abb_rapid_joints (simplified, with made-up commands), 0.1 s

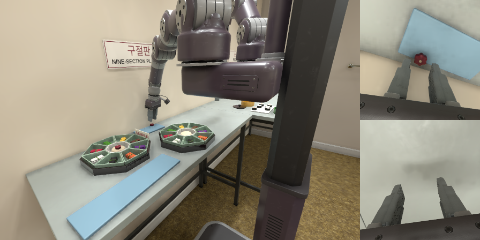R joints 41 40 21 114 -2 5 -46, 302 -401 154, 0 -1 -100, -12 99 -1, 55. L joints -29 89 3 40 -12 39 47, 578 -63 59, 20 4 -98, -17 98 0, 32. Torso joints 903. Base. Camera -167 553 372, 61 -72 -33, -77 -63 -4
T_ROB_R: MoveAbsJ [41.2,39.6,21.3,113.7,-1.8,4.8,-46.2], v10, fine, tool0;
T_ROB_R: g_MoveTo 54.8;
T_ROB_L: MoveAbsJ [-28.7,89.1,3.3,40.3,-11.6,38.8,47.2], v10, fine, tool0;
T_ROB_L: g_MoveTo 32.1;
Set_torso [903.0];
Set_base [0.0,0.0,0.0];

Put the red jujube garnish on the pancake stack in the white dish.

T_ROB_L: MoveAbsJ [-28.8,89.1,3.6,40.2,-13.1,37.9,49.6], v20, fine, tool0;
Set_base [0.0,0.2,0.0];
